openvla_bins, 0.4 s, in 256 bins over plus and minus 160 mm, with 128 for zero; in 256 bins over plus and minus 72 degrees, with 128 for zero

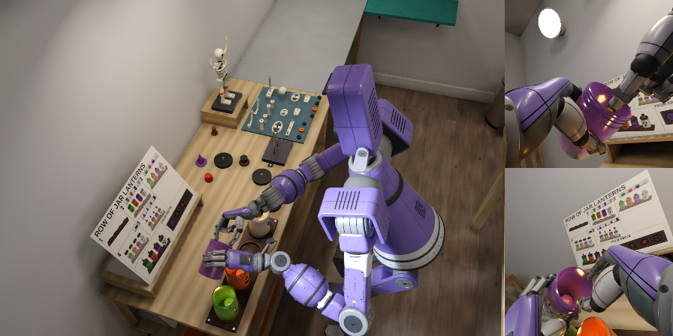R -97 248 1521, -36 92 -13, -90 -31 31, 25, tips 16 19 124, 16 74 126, 6 44 73, -10 41 65. L -126 313 1489, -80 25 55, 60 35 72, 76, tips 15 1 125, 21 -89 125, 4 -90 125, -13 -89 121. Base. Camera 1552, -6 -64 -77

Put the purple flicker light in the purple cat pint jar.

133 117 131 129 127 127 66 128 128 128 128 128 128 128 128 128 128 128 128 118 137 126 133 125 127 161 128 128 128 128 128 128 128 128 128 128 128 128 128 128 128
